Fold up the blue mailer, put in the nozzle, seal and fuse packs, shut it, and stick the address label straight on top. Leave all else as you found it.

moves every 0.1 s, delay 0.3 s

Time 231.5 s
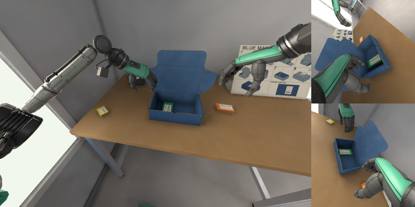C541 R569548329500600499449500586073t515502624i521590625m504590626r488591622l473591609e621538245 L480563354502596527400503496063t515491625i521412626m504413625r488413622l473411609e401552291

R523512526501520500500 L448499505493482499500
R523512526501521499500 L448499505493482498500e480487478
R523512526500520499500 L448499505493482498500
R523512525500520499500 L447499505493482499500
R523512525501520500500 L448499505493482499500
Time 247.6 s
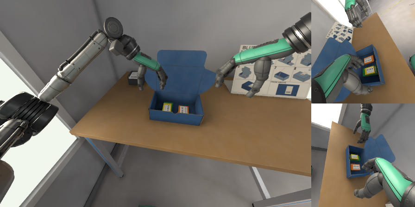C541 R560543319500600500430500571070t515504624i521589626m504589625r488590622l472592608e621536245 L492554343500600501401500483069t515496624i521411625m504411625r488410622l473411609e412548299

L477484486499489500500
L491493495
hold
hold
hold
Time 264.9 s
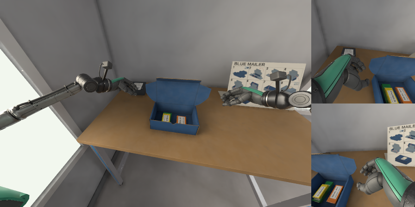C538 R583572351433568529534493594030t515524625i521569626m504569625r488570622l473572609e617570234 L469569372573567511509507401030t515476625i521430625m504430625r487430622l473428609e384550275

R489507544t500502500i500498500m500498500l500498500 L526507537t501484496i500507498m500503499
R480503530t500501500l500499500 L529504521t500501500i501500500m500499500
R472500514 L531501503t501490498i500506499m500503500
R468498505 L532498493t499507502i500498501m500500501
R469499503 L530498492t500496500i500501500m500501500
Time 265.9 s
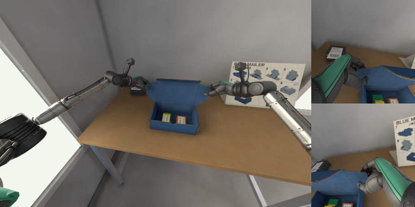C537 R568573372431565533543500590024t515527624i521567626m504567625r488567622l473569609e605573255 L489573387576565505508500400019t515468624i521434625m504433625r487433622l473431609e403558293

hold
L499500499
R500501500 L499499498
hold
hold
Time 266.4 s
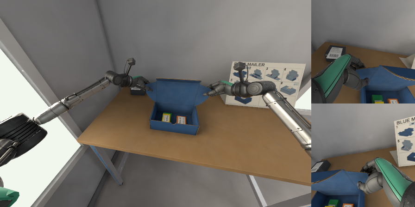C537 R568573372431565533543500590024t515527624i521567626m504567625r488567622l473569609e605573255 L490573387576565506508500400023t515472625i521434625m504434625r487433622l473431609e403558293

hold
Ri500498500r500499500 Lt500499500i500501500r500501500
Rt500505500i500494500m500495500r500495500l500495500 Lt500494500i500505500m500505500r500505500l499505500
Ri500494500
Rt500505500i500493500m500495500r500495500l500495500 Lt500494500i500505500r500505500l500505500
Rt500504500i500493500m500495500r500495500l500494500 Lt500495500i500505500m500505500r500501500l500505500
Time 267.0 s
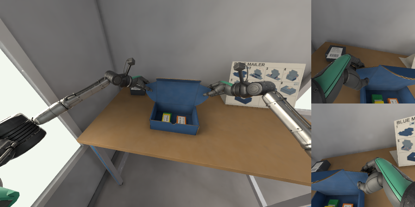C537 R568574372431565533543500590024t515527624i521566626m504567625r488567622l473569609e605574255 L489573387576565506508500400023t515472625i521434625m504434625r487433622l473431609e403557293

Rt500504500i500493499m500495500r500495500l500494500 Lt500495500i500505500m500505500r500499500l500505500
Rt500504500i500493499m500495500r500495500l500494500 Lt500495500i500506500l500505500
Rt500505500i500494500m500495500r500494500l500494500 Lt500495500i500506500m500505500l500505500
Rt500505500m500495500r500499500l500494500 Lt500495500i500506500m499500500l500505500
Rt500500499m500495500 Lt500493497i500504498m500502499r500502499l500506500
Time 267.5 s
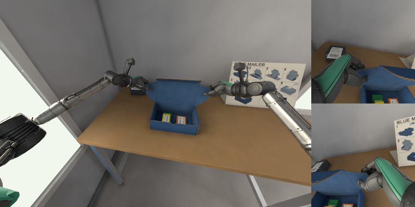C537 R568574372431565533543500590008t515534624i521556626m504559625r488559622l473561610e605574255 L489573387576565506508500400008t515464625i521442626m504441625r487437622l472439609e403557293

Rt501509497i499495498m500499499r500497499l500494500 L500500499t502481491i499509495m500505497r501503499
Rt502521491i499489495m501496497r500496498 Lt504470484i499515492m501509495r501504499
Rt504533484i498484492m501493495r500495498 Lt504468483i499517492m501510495r501504499l502502499
Rt504534483i498483491m501492495r501495498 Lt504470484l502503499
Ri497482491 Ll502502499
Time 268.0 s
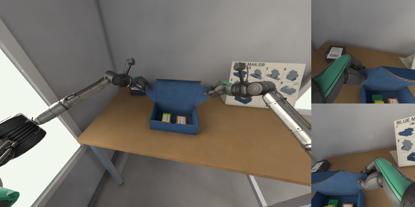C537 R568574372431565533543500590001t515536624i521550626m504553626r488557622l473553610e605574255 L489573387576565506508500400000t515459624i521446625m504443625r487438621l472446609e403557293

Rt504532484
Rt504531484 Li495517491
Rr500495498
R499499497500505500500 L500499497500495500500
R497498493500513500500 L499500492500487500500r500502499l505500500
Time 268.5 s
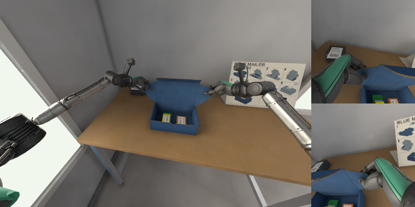C537 R568574372431565533543500590000t515539624i522550625m504553624r488556622l473550610e605574255 L489573387576565506508500400000t516458623i525447625m505444625r488440621l472448609e403557293

R495497489500519500500 L499501487500482500500
R493497488500520500500e500507493 L500501485500480500500e495503495
R492499488500520501500 L502501485500479499500e499504498
R491501488499521501500 L503502485500479499500
R490502486500521501500 L505503484499480499500t505471485i502518492l507501499
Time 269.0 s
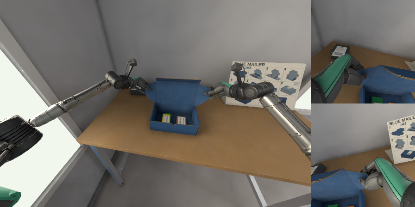C538 R567573370437565543556499583000t515539624i522550625m504554624r487556622l473550610e605576252 L489573384574565517522500402000t514457623i517446625m505444625r488440621l470447609e401558291

R487503485501520501500 L506504482500480498500
R485504485502520502500 L509506480501480497500
R482505486504519503500t505530485i497481490r501493497 L512507479503481495500
R479505489505519504500 L516507482504482495500t503472485l505499499
R477504493505519503500e473512512 L519506485504482495500
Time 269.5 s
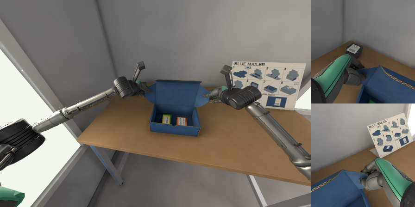C538 R564573364456564564582499557000t515540623i522551625m504554624r487557622l473550610e601581251 L489573378564564543556500417000t515457623i522446625m505443625r488440621l471446609e403561291

R475503497505518502500i497478489m500492497r500497499e470509517 L523506488504482495500
R473503500506517502500e467508518 L526506490505482495500t502473486i496521490m499511495l505495501
R474508496507513502500i497477490m500494498e473510509 L523510487506487495500
R478514489508506502500t502528486i497476489e487512494 L516516482506494496500t502471484i496520491m500507497l499495501
R483521482508500502500t502530484i497476489m501493496e500514481 L508524478506500496500m501508497l497496501
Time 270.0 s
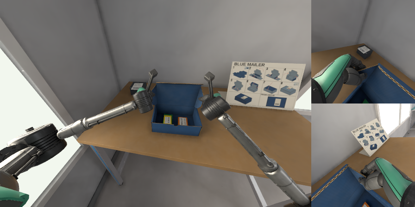C537 R557575360480555581597499525000t517541623i522554626m504552624r488551619l473550610e590588255 L494575371549555568581500441000t517456623i523444626m505443625r488441620l472450607e415570295

R487526481508497502500 L505529477506502495500e494526479
R490529483508496502500 L502533481506503495500t501472484l499499500e493533471
R494531486507496502500 L499535485505503496500e493533467
R496526491504496501500 L498530491503503497500e493523474
R496514497 L501518497e497511486
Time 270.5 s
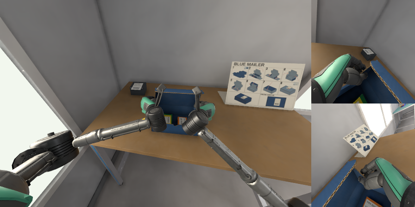C537 R552581354492541591600499509000t519543623i523559628m504555625r488551620l473550610e584594252 L497580363541541581589501454000t518455623i523441626m504443625r488442620l473442609e421578293

hold
Rl496501500
Lt502473485i497520492
Rt503528484l495501500 Lt501487494i498510497m500505498
Rl493502501 Lt499500500i499500500m500499500
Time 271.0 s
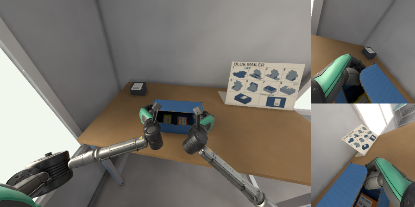C537 R552589349490533594599499510000t518543623i524558627m504554625r488551620l476549609e587597243 L496588358544532584589500453000t518456623i523442626m504442626r488442620l473442609e419588283

Lt499501500i499499500r500499500l500499500
Lt499501500i500499500m500498500r500498500l500498500
Rt504529484l493502501 Lt499502500i500499499m500498500r500497500l500497500
Lt500503500i500498499m500497500r500496500l500496500
Lt498512501i499494499m500491500r500490501l499490501
Lt498513501i499494499m500491499r500490501l499490501
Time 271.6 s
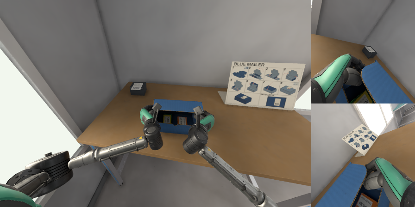C537 R552589349490533594599499511000t518543623i524558627m504554625r488551620l475549609e587596243 L496589358545533583588500453003t518457623i523438627m504440626r488441620l473441608e418588282

Lt498511501i497495499m500492499r499494501l499492500
Lm500498499r499499501l500498500
Li498500499m500503500r500502501l500501500
Lt499501500r500503500
Lt499501500i499502500r500502500
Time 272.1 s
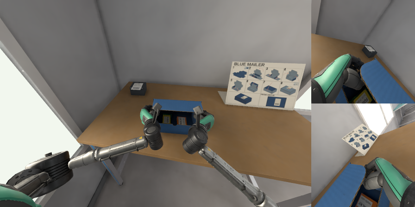C537 R551589349490533594599499511000t518543623i524557627m504554625r488551620l474550609e587596243 L497590358545534582588500452026t516471624i522430625m504430625r488430621l472430609e419588282

Lm500502500
Rt505529484l493502500 L500501500i500503500m500502500
hold
Lm500503499
L500498498i501503500
L499493494e500504497
L498492485e500510489
L497494475t500501500m501501499r500499500l500499500e500517478
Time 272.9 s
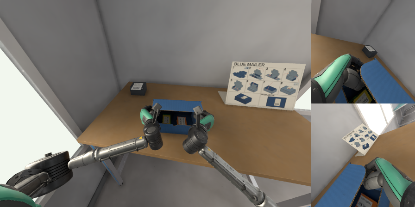C537 R551589349490533594599499511000t519543623i524557627m504554625r488551620l474550609e587596243 L497590358545534582588500452025t515472624i520431625m504433626r487433621l473431609e419588282

L490495472t500507500i500496500m501495499r500493500l500493500e492513476
L480496477t500508500i500494500m501492500r500492500l500492500
L466494488i500493500m500491500
R499506502t506529483m501492497r501498500l492501501 L454493498t501500500i500500499m499499501r500501500l500501500
L460488504498503503500t500503500i500497500m499497500r500497500l500497500
